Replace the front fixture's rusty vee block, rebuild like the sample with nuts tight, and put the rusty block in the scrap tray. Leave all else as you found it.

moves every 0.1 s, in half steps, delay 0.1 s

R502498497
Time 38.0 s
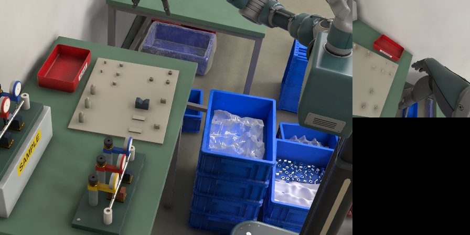C542 R505733638500600500404500529096t515488623i521606624m504606625r487607622l472604602e595730649

R502492497
R502478497e500482500
R502464497e500466500
R502458497e500460500
R501464498e502464501
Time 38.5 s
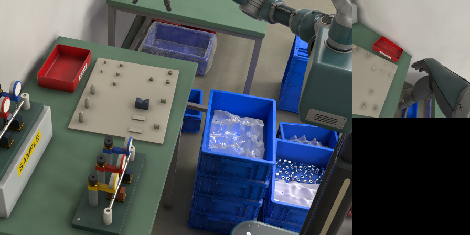C542 R505727638500600499404500529096t515488623i521606624m504606625r487607622l472604602e595724649

R501478498e502476501
hold
hold
hold
hold
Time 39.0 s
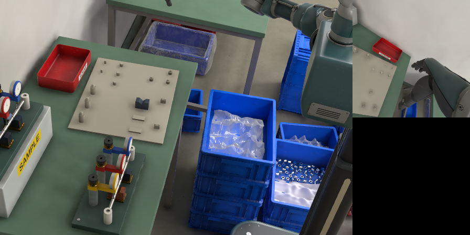C542 R505724638500600499404500529096t515488623i521606624m504606625r487607622l472604602e595721649

hold
B501505500
B503514500
B505524500
B507534500
B509543500
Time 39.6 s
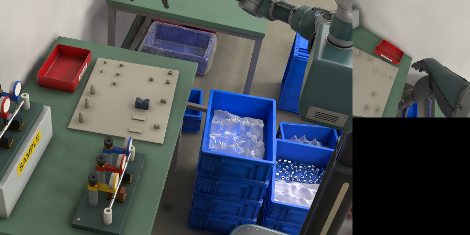C542 R500724630500600499404500529096t515488623i521606624m504606625r487607622l472604602e590721640

B510550499
B511555499
B512560500
B513564500
B514566500
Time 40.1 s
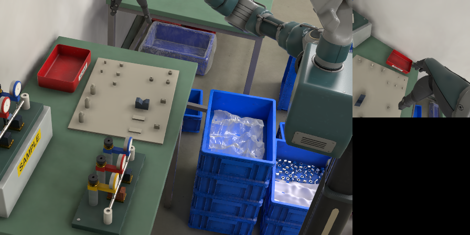C542 R485724602500600499404500529096t515488623i521606624m504606625r487607622l472604602e576721613

B514567499
B513566499
B513563499
B512559500
B511555500
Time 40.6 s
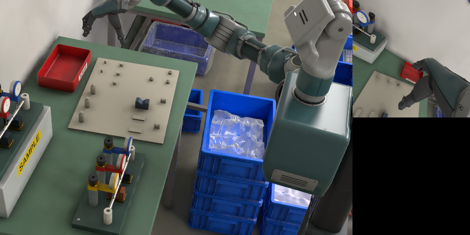C542 R468724571500600500404500530096t515488623i521606624m504606625r487607622l472604602e559721582

B510549500
B509541499
B507532500
B504523500
R503498499 B502513500
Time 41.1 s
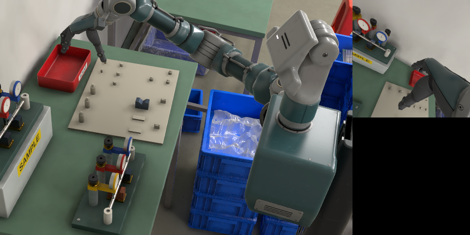C542 R457724552500600500404500530096t515488623i521606624m504606625r487607622l472604602e549721563

hold
hold
hold
hold
hold
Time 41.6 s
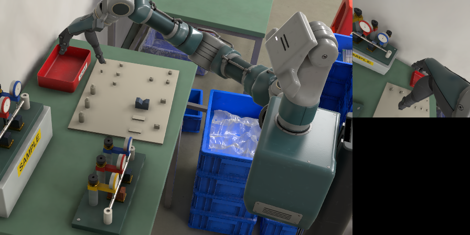C542 R457724552500600499405500530096t515488623i521606624m504606625r487607622l472604602e548721563

hold
hold
hold
hold
hold
R497494498500502504500
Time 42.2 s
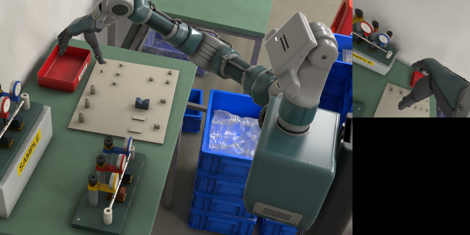C542 R457724552500600499404500530096t515488623i521606624m504606625r487607622l472604602e548721562

R493488500501506510500
R488482500500510516500e509492508
R485476502498512522500e516490512
R481468505497514528500e516490512
R477462503495516535500e522494514
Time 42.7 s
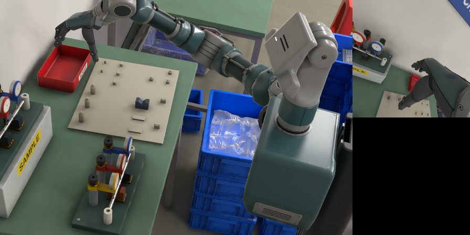C542 R452719553483598499409485539096t515488623i521606624m504606625r487607622l472604602e551720564

R477454500494516541500e527492517
R478446494492514544500e529488518
R481438489490508548500e529484518
R485432479485504552500e535486519
R492430471481498554500e540488519
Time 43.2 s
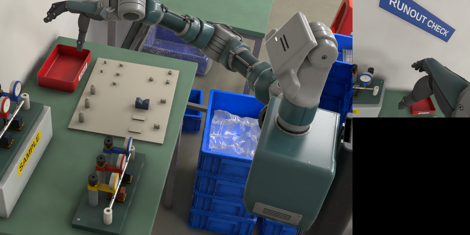C542 R445703551443582493427454551096t515488623i521606624m504606625r487607622l472604602e558716569

R496430465481492554500e541492518
R492430463487488555500e532496513
R486436461497484555500e519502507
R487448457504478551500e508506502
R494462445510470546500e504508500
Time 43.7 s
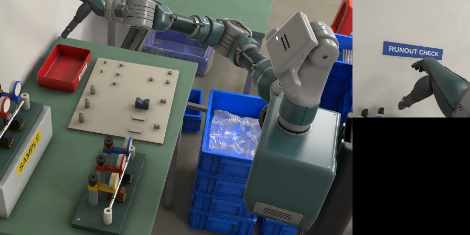C542 R441684541413544478450427547096t515488623i521606624m504606625r487607622l472604602e564715572

R503478429514462539500e503510499
R514500415517456529500e503510499
R522524406522452518500e501512498
R527544397525446508500e499512497
R533556380531440500500
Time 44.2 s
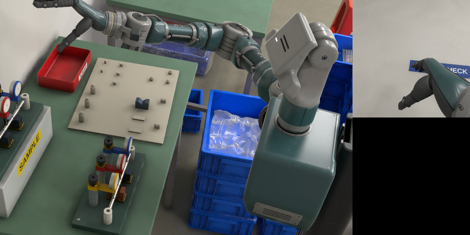C542 R445686517421531448457411513096t515488623i521606624m504606625r487607622l472604602e565717572

R540558358536436494500e470504488
R549554347540436492500e457500483
R551560358545440488500e448494478
R554570381550446484500e448486478
R552578407552454480500e449486476
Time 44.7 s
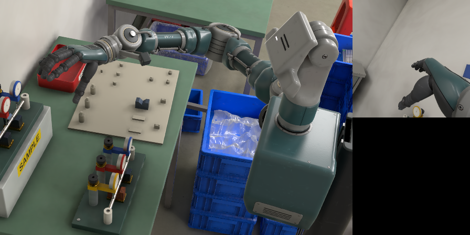C542 R459705481461562432457423454096t515488623i521606624m504606625r487607622l472604602e554715567

R546580432553464478500e454486476
R540576454554472481500e458486477
R533572473552480480500e461488476
R526564488549486481500e468482480
R522554499546490486500e469484479
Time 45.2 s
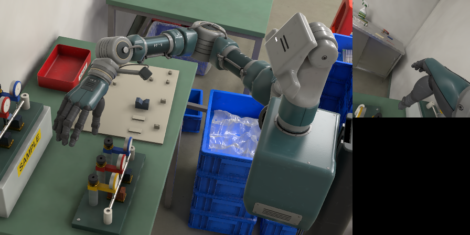C542 R470728471490593465461464415096t515488623i521606624m504606625r487607622l472604602e543710561

R516542505542494488500e475486483
R512534507536498491500e481490486
R508526510530502493500e484490488
R506518509523502493500e487494490
R504510505516500496500
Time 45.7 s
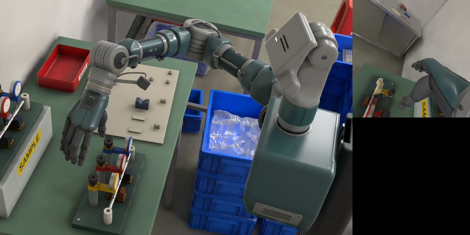C542 R473737476499600495461495408096t515488623i521606624m504606625r487607622l472604602e538707557

R502506501510500499500
hold
hold
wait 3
R503498495
hold
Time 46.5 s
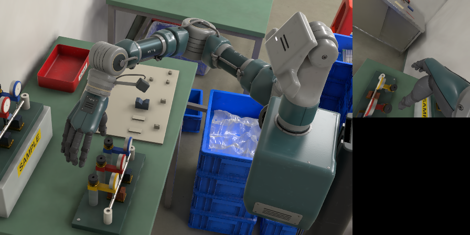C542 R473738476499600500461499408096t515488623i521606624m504606625r487607622l472604602e537706556

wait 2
Rm500499500
Ri498500500m500488501r500494501l500499501
Ri496500500m500457488r500467498l502482507
Ri495500500m501443464r502439474l505451500
Rm502459455r502447453l507439474
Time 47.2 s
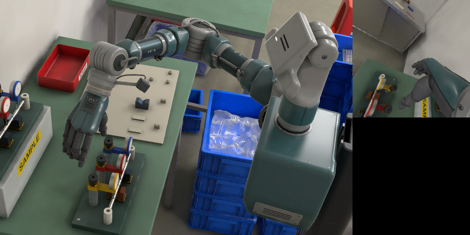C542 R473737476499600500461499408080t515488623i517606624m504561611r486567616l473580609e537706556

Ri498500500m502482467r504472453l505459452
Rm501496487r501494475l503486463
Rm500498493l500500482
Rr500500495l501501494
R502504497t500505501i500495501m500500497
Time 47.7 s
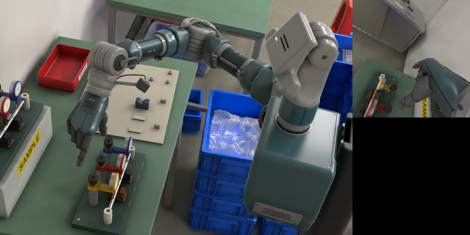C542 R473737476499600500461499408072t515488623i515606624m506543575r490540569l478539561e537706556

R502516497500502500500t500510502i500490502
R503530499500504500500t500512501i500488501
R503540499501506498500t500513500i500487500
R503550499501506498500t500510500i500489500
R503558499500506500500t500511500i500488500
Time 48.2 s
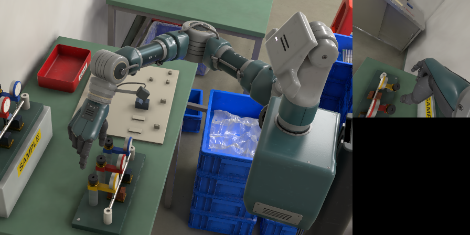C542 R474746476500600500457500409045t515505625i515587625m506544574r490540567l479539559e538710557

R503560499500508500500t500512500i500488500
R504554498t500510500i500488500
R502542497500506500500t500509500i500495500
R501532498t500503500r500501499
R503520499t501508499i501488498m500500499r500501498l500500499
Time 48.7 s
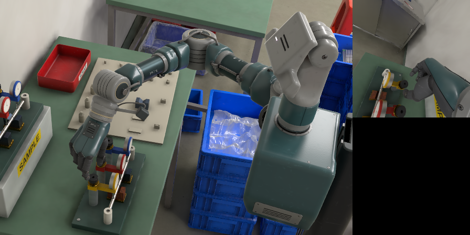C542 R474760476500600499453500412025t515519625i515574626m506544574r490540567l479539559e540717558

R501508498502502501500t500500499i500498500m500500499r500500499l500500501
Rt500507499i500494499l500500501
Rt499500500i499504500m500500501
Ri499503500
R501504498
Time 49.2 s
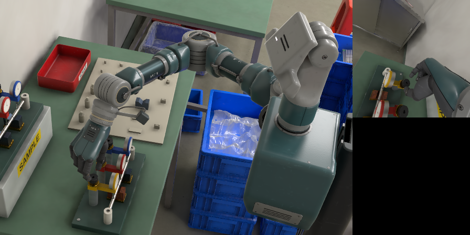C542 R474761477500600500452500412019t515523624i515570625m506544574r490540566l479539560e540717558

R501514498
R501522498
R502522497
R502516497
R499508497
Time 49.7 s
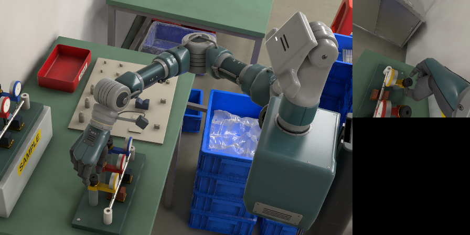C542 R474765477500600500452500412020t515523624i515571625m506544574r490540566l479539560e540719557

hold
R502500497
hold
R502498497500498500500t500504500i500496500
hold
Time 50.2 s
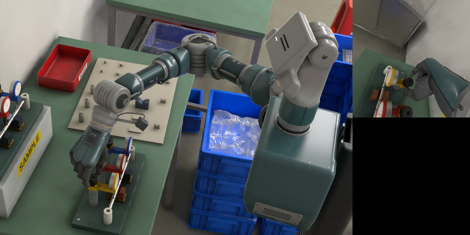C542 R474766477500600500452500412019t515523624i515571625m506544574r490540566l479539560e540719557

Rt500504500
R501500498500498500500t500503500i500496500
Rt500503500
Rt500498500i500496500
R502498497500498500500t500499500i500501500
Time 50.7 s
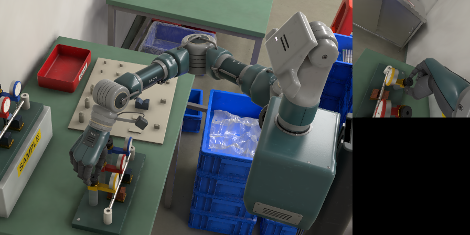C542 R474766477500600500453500412013t515527624i515566625m506544574r490540566l479539560e540720557

Rt501508498i501493498m500500499r500500499l500500499
R502500497500498500500t501518495i502484495m500500497r500500497l500500497
Rt502524492i503478492l501500497
R502500497500488500500m500500497r500500497l501501497
R502500497500470500500m500500497r500500497l501501497
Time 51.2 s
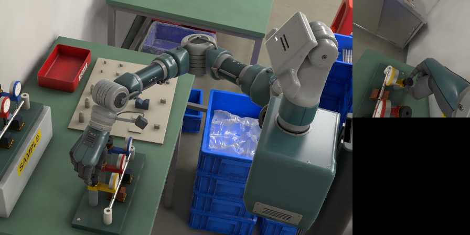C542 R474766477500600499458500409010t515529624i515564625m506544571r490540563l479539557e540720557

R502500497503448499500t502522493i504479492m500500497r500500497
R502500497503422499500m500500497r500500497l500500498
R503500495500404500500
R503500495500394500500t501522493m500500497r500501497l500500498
R503500495500392500500
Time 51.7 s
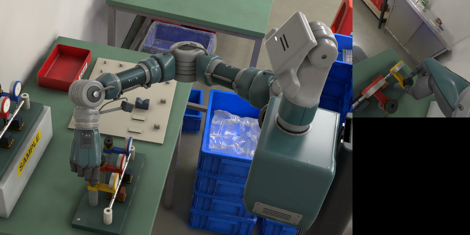C542 R474766477500600500530500404010t516529624i516564625m506544567r490540558l479540553e529721546

R505500496500392500500m500500497l500501498
R505500496500392500500
R506500494502390501500m500501498r500501499l500501499e445454417
R506500494502390501500e452420424
R505500496502390501500e460408424
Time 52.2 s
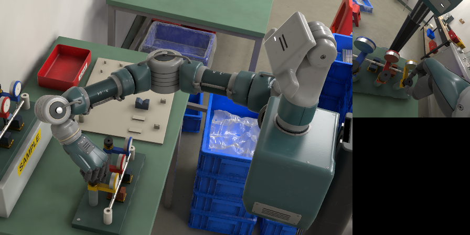C542 R474766476500600499597500475011t517527624i517562624m506545563r490541556l478541551e514710525

R504498498502392501500t500524492i502482493r499502499e473418429
R504500498502392501500e483440443
R504500498502390501500
R504500498502390501500
R504500498502392501500
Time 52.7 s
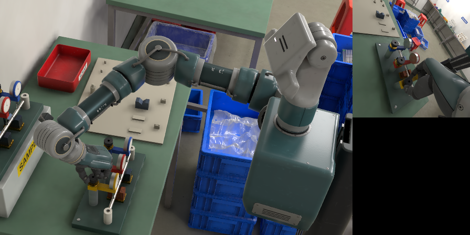C542 R474766477501600499573500569011t518528624i516563624m506545563r490543556l478541551e510695514

R504498498502390501500
R503498499500390500500
R501498498499390502500t497522492i503479492
R502498497499390502500
R502498497501390503500
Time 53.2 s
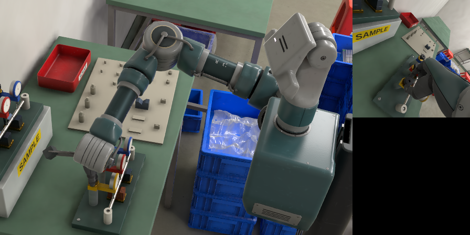C542 R474766477501600500481500598010t517530624i515564625m506545563r490543556l478541551e514686520

R502498497499390502500
R502498497499390502500
R502498497499390502500
R502498497499390502500
R502498497497390501500e559490580
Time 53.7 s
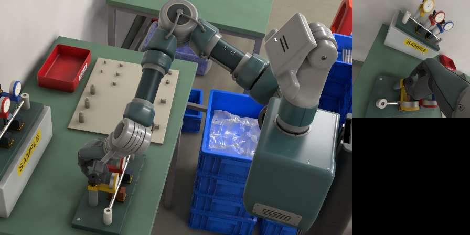C542 R474766477501600501407501536010t515530624i515565625m506545563r490543556l478541551e524680538

R502498497497390501500
R502498497496406502500
R502496497496448502500
hold
R502498497499498502500
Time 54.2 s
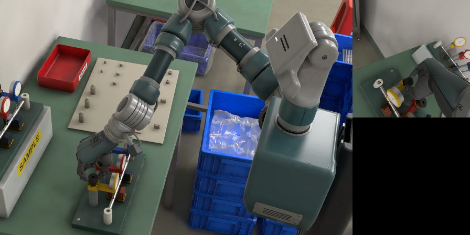C542 R474766477501600500404501474010t515530624i515564625m506545563r490543556l478541551e534679548

hold
hold
R502498497500508500500t500513496i502486496
R502498497500524500500t500502500i500498500e490498489
R502498497501560498500t500499500i500501500
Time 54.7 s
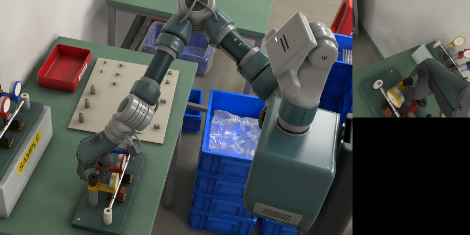C542 R474766477500600500402500482011t514529624i515565625m506545563r490543556l478541551e533679548

R504500498501592498500t500499500i500501500
R504500498500606500500t500498500i500501500e446508432
R504500498500610500500i500501500
R504500498501612498500t501499500
R502500497503612499500
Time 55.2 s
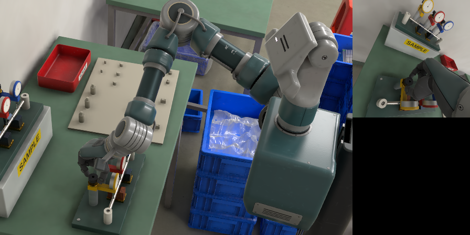C542 R474765477500600499428501570015t514526624i515568625m506545563r490543556l478541551e520682531

R503500495503612499500t500499500m500500501r500499501l500500501
R505500496501610498500t500498500m500499505r500499502l500499504
R504500498501610498500m500500506r500498506l500499503e476532450
R502502497501610498500e482514449
R502500497500610500500m500501503l501500502
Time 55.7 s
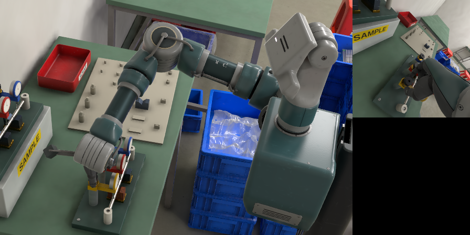C542 R475766477501600500524500597017t515525624i515568625m506544569r490541561l478540554e512690515

R502498497500610500500i500501500m500500502r500500502e490524478
R501500498500610500500m500500502r500500502
R501500498500610500500m500500502r500500502l500500502
R501500498500610500500m500500502r500500502
R501500498500610500500m500500502r500500502l500500502
